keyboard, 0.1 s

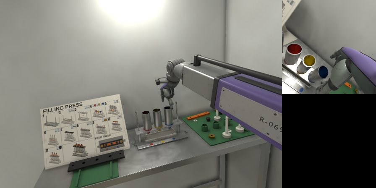R 97 307 776, 0 100 0, -25 0 97, 65, tips 15 -9 122, 16 102 119, 5 40 95, -9 31 79, -18 32 70. Base. Camera 1366, -4 29 96, 99 14 0

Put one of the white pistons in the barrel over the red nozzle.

> x1 index -1 1 0 middle 0 0 -1
